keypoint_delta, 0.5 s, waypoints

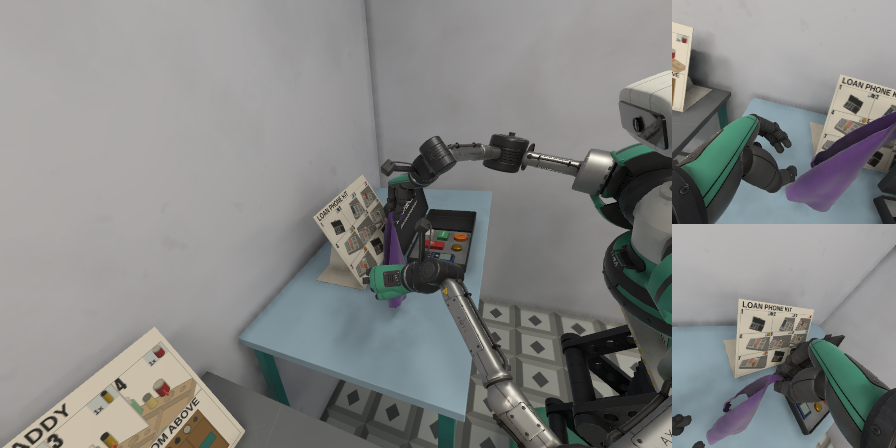R 110 358 746, -18 98 10, -26 -14 95, 0, tips 15 40 125, 24 50 125, 6 49 126, -10 43 56, -22 42 51. L 55 479 639, 5 65 76, 100 0 -7, 27, tips 15 -26 124, 24 -69 125, 6 -68 125, -10 -40 66, -22 -39 60. Base. Camera 669, -6 44 90, 99 15 0

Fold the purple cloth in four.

R499499500t501516494i497494497m500492496r500500500l500500500 L500500500496500501505500500t500500500i500500500m500501500r500500500l500500500 B500501500
